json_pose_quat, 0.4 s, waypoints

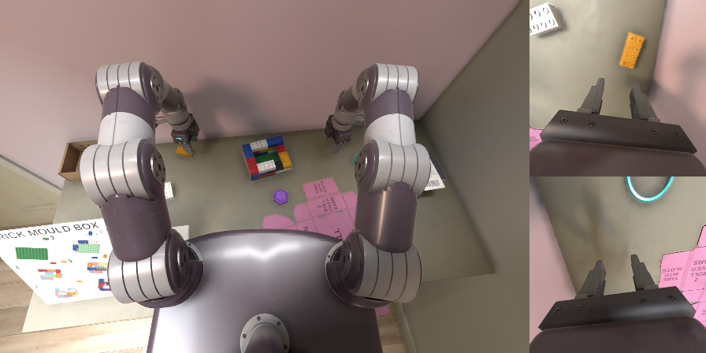R 535 -255 69, 0 0 -100, -96 -29 0, 46. L 519 266 93, 0 -1 -100, 99 -11 0, 46. Base. Head 0 63. Camera 7 0 844, 45 0 -89, 0 -100 0
{"right": {"position": [0.535, -0.255, 0.069], "rotation": [0.000, -0.803, 0.596, 0.002], "gripper": 0.046}, "left": {"position": [0.519, 0.266, 0.093], "rotation": [0.003, 0.744, 0.668, -0.001], "gripper": 0.046}, "base": [0.000, 0.000, 0.000], "head": [-0.001, 1.099]}

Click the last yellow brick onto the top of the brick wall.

{"left": {"position": [0.531, 0.311, 0.065], "rotation": [0.000, 0.766, 0.643, 0.001]}}
